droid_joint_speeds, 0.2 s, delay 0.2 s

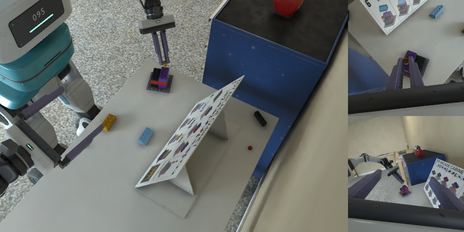R joints 32 49 -2 97 -48 81 -32, 456 -198 1127, 11 99 -7, 92 -13 -37, 128. L joints 94 90 -107 130 -102 45 5, 422 279 873, 46 -35 -82, -62 -78 -1, 14. Torso joints 322. Base. Camera 893 -520 1824, -26 51 -82, 86 50 4

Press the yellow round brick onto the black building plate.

[0.00, 0.00, 0.00, 0.00, 0.00, 0.00, 0.00, 0.00, -0.11, 0.02, -0.09, 0.02, -0.18, -0.14, 0.05, 1.00, 0.000, 0.000, 0.000, 0.00]
